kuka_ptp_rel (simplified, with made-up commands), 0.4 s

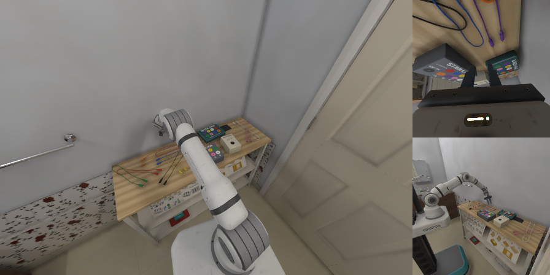R joints -15 62 63 -39 71 -46, 729 44 116, -1 -61 -79, 98 -15 11, 27. Torso joints 536. Base. Head -18 43. Camera 3 124 793, 69 -23 -68, -31 -95 0

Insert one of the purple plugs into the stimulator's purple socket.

PTP_REL {A1 0.04, A2 6.66, A3 -4.78, A4 -8.48, A5 -2.90, A6 -9.25}
